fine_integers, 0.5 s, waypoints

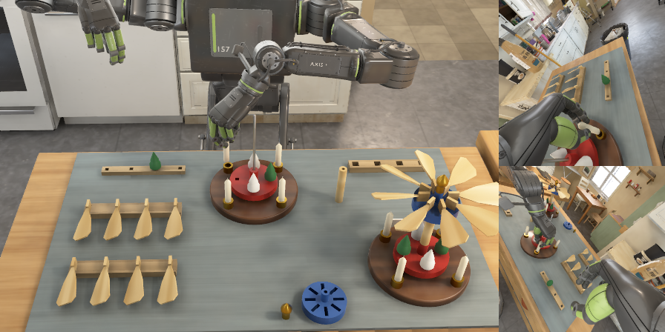R 358 -269 309, 0 1 -100, 86 51 0, 32, tips 15 23 124, 24 70 126, 6 70 126, -10 40 66, -21 39 60. L 420 -12 125, 0 1 -100, -58 82 1, 5, tips 16 -36 125, 24 -57 125, 6 -56 125, -10 -43 56, -22 -42 51. Base. Camera 1512 104 1008, -75 -4 -66, -6 100 0
35797,-26888,30875,-15578,-27184,-85,3177,1513,2324,12395,2411,6985,12570,645,7016,12554,-977,3995,6582,-2149,3918,5968,42023,-1244,12480,-9543,29921,121,531,1561,-3605,12493,2416,-5700,12504,605,-5572,12522,-997,-4307,5588,-2181,-4152,5101,0,0,0

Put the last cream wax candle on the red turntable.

35842,-26746,30819,-15580,-27169,-86,3193,1526,2246,12396,2413,6981,12572,642,7011,12558,-985,4067,6498,-2089,3934,5920,42045,-961,12375,-9554,29921,116,0,1566,-4758,12155,2257,-5166,12322,578,-4968,12221,-1036,-4265,5591,-2113,-4075,5165,2,-6,-1
